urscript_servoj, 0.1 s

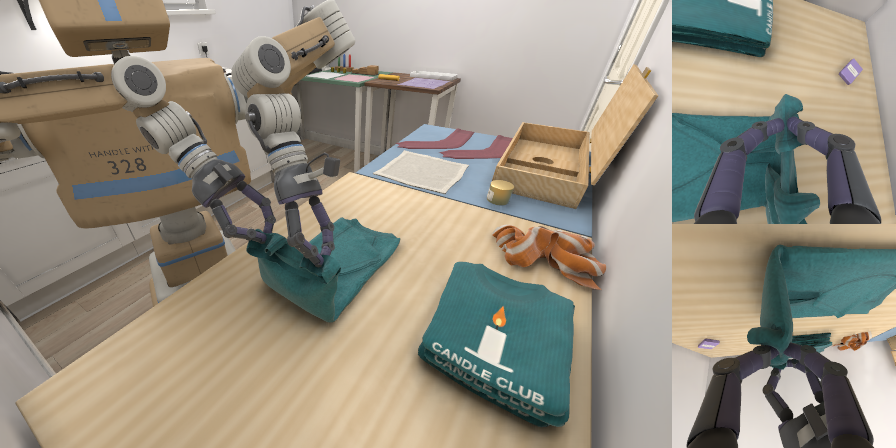R joints 113 -11 -88 92 -73 -24 81, 445 114 142, 59 38 -71, -41 90 14, 0, tips 0 -11 144, 0 6 143. L joints 127 18 -113 98 -66 -7 -71, 555 167 142, 60 -1 -80, 40 -86 31, 1, tips 0 11 144, 0 -6 143. Torso joints 370. Base. Camera 891 -12 468, -70 43 -57, 54 84 -1
servoj([1.9756, -0.1904, -1.5378, 1.5982, -1.2680, -0.4103, 1.4179]) # right
rq_move(255) # right
set_thumb([0.000, -0.011, 0.144]) # right
set_index([0.000, 0.006, 0.143]) # right
servoj([2.2141, 0.3196, -1.9744, 1.7027, -1.1439, -0.1218, -1.2445]) # left
rq_move(253) # left
set_thumb([0.000, 0.011, 0.144]) # left
set_index([0.000, -0.006, 0.143]) # left
set_torso([0.370])
set_base([0.000, 0.000, 0.0000])

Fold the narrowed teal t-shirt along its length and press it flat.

servoj([1.9739, -0.1848, -1.5383, 1.6021, -1.2672, -0.4112, 1.4171]) # right
set_thumb([0.000, 0.011, 0.132]) # right
set_index([0.000, -0.022, 0.125]) # right
servoj([2.2130, 0.3133, -1.9738, 1.6963, -1.1437, -0.1195, -1.2455]) # left
rq_move(255) # left
set_thumb([0.000, -0.011, 0.132]) # left
set_index([0.000, 0.022, 0.125]) # left
set_base([-0.021, 0.039, 0.0683])
